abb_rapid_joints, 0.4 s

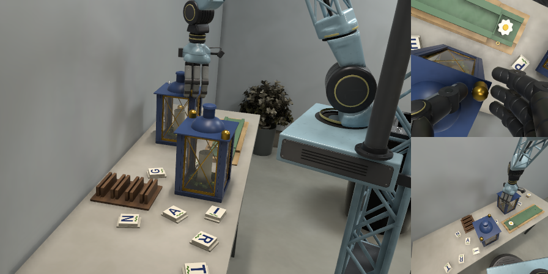R joints -16 22 -25 118 13 44 -144, 610 -51 236, 0 0 -100, -60 80 0, 35, tips 0 -30 176, 30 27 178, 0 27 178, -30 28 178. Torso joints 580. Camera -131 1209 651, 44 -81 -38, -87 -50 7
MoveAbsJ [-16.0,21.6,-25.3,117.7,13.4,43.6,-144.5], vmax, fine, tool0;
g_MoveTo 34.6;
Set_thumb [0.0,-30.4,176.1];
Set_index [30.3,26.7,177.7];
Set_middle [0.0,27.5,178.2];
Set_ring [-30.3,27.9,178.1];
Set_torso [579.6];

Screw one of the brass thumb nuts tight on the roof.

g_MoveTo 23.5;
Set_thumb [0.0,-24.9,176.1];
Set_index [30.3,23.2,177.7];
Set_middle [0.0,22.0,178.2];
Set_ring [-30.3,23.4,178.1];
